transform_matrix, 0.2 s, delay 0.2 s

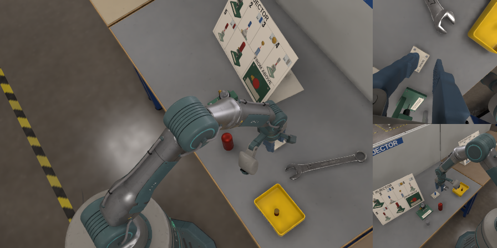R 584 155 90, 0 -1 -100, -87 -49 1, 36. Base. Camera 347 -415 1680, -1 43 -90, 94 -31 -16
matrix: 0.494 -0.870 -0.001 0.584 -0.869 -0.494 -0.013 0.155 0.011 0.008 -1.000 0.090; gripper: 0.036
base: 0.000 0.000 0.000

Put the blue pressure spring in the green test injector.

matrix: 0.494 -0.869 0.004 0.602 -0.869 -0.494 -0.003 0.204 0.005 -0.002 -1.000 0.065
